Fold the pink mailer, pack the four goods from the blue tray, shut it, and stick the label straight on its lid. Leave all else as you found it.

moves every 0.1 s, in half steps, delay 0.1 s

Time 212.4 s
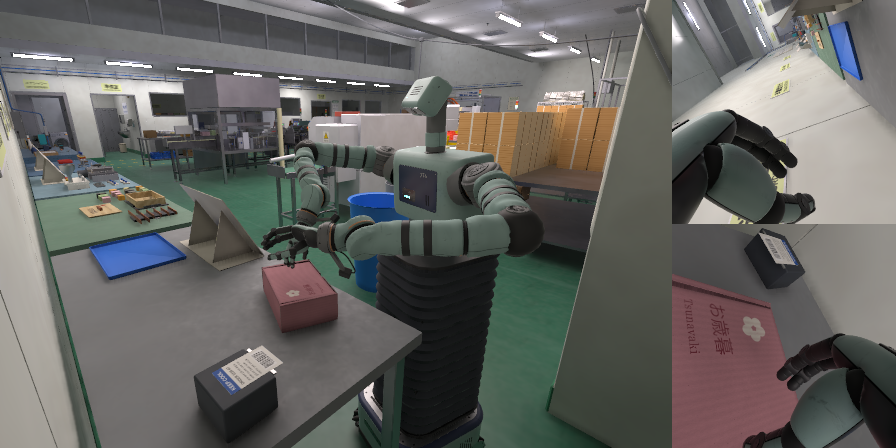C518 R468603482492600505458502409054t513506605i518572605m503573605e470532570 L463568416413529460548525416026t513480605i518442606m504442605e583543402

R469486502512454498500 L491494467461474491500
R465484502514448497500 L492508467454472484500
R461482499516444497500 L495518468450472478500
R461484499516442497500 L501530474450476473500
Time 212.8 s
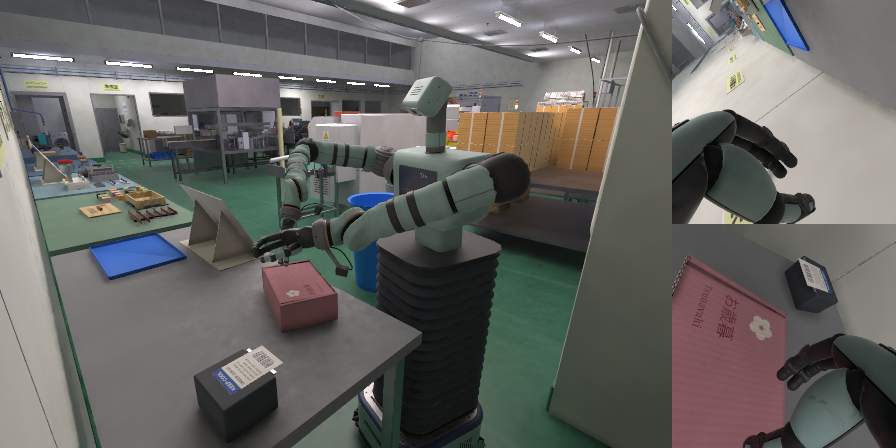C518 R459599482491599514501514401054t513506605i518572605m503573605e470532569 L462570407428517433566487426026t513480605i518442606m504442605e573523407

R462486501513442495500 L508540480451482469500
R469486502513446495500 L512550485453486464500e440462545
R484490502508468497500 L514556491456490458500e444482539
R498494501502490499500 L518560496457494456500e446498534
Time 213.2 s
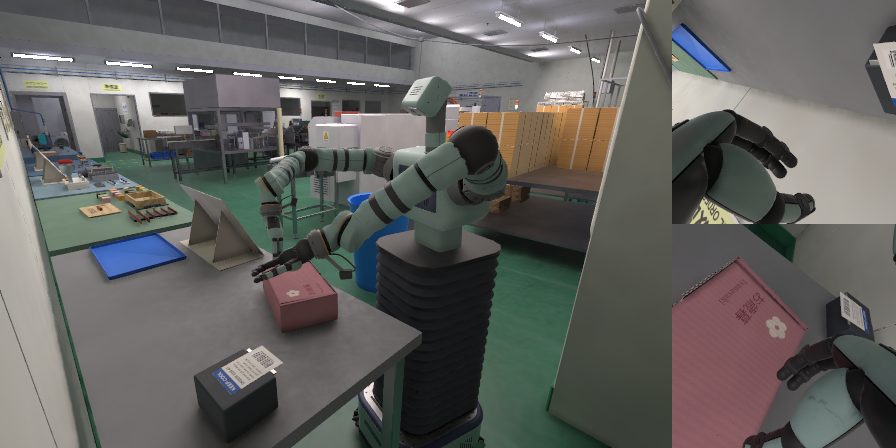C518 R453598482489598518532520407054t513506605i518572605m503573605e471538563 L464582402438509422562445444026t513480605i518442606m504442605e562515416

R503498503501498502500 L519564500459498455500e449508531
L520566503461500455500e447516531
L522570507464504453500e454522527
L520570508466508453500e457530524
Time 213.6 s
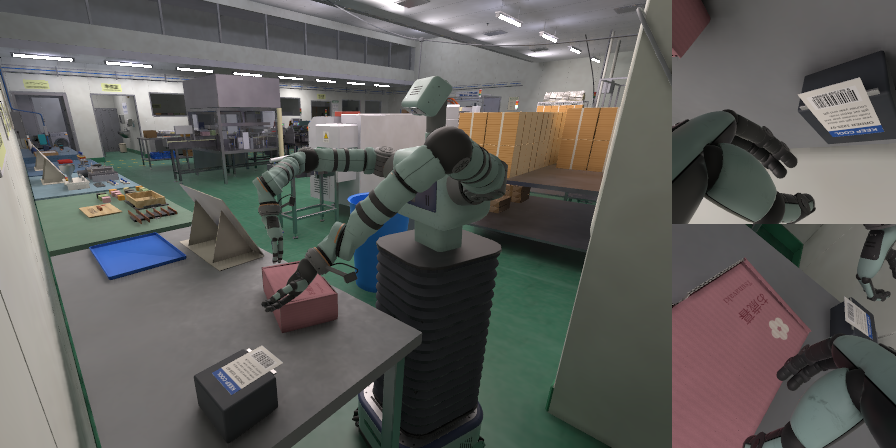C518 R453598482488598518532521408054t513506605i518572605m503573605e471538563 L469596402439506421537414464026t513480605i518442606m504442605e553517421

L520568510468512452500e464532519
R503496501 L523566511470514451500e469538515
L524564513470516451500e471546513
L522560513473516454500e474548511
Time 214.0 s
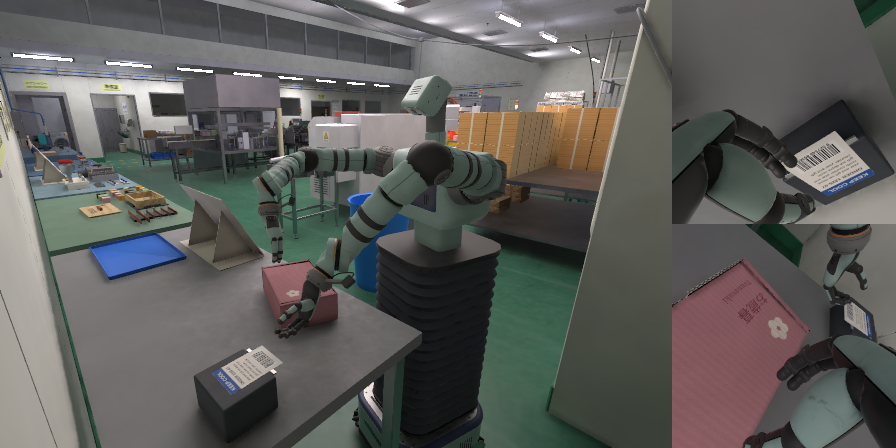C518 R453598482488598518532521408054t513506605i518572605m503573605e471538563 L473610403434511426503402483026t513480605i518442606m504442605e546525424

L513534508484510472500e487532505
L505508502e493512505
Le495504504
hold
